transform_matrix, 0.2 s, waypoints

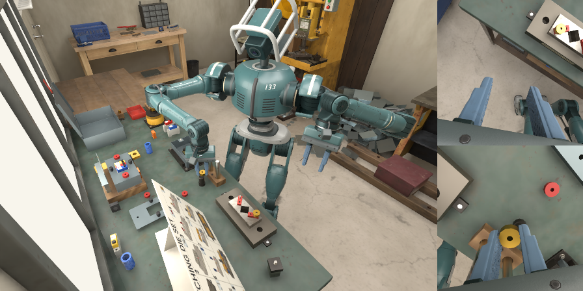R 445 -101 115, 0 0 -100, 44 -90 0, 23. L 386 294 251, 30 -5 -95, -19 -98 0, 44. Base. Camera 1040 282 788, -71 -36 -61, -44 90 -3
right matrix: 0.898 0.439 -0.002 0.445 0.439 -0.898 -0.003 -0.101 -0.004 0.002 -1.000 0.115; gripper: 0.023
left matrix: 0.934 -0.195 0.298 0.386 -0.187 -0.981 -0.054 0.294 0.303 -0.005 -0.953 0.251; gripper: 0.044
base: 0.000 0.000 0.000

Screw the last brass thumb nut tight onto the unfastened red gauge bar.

right matrix: 0.890 0.455 0.004 0.450 0.455 -0.890 0.003 -0.049 0.005 -0.001 -1.000 0.120; gripper: 0.000
left matrix: 0.934 -0.195 0.298 0.386 -0.187 -0.981 -0.055 0.294 0.303 -0.005 -0.953 0.251
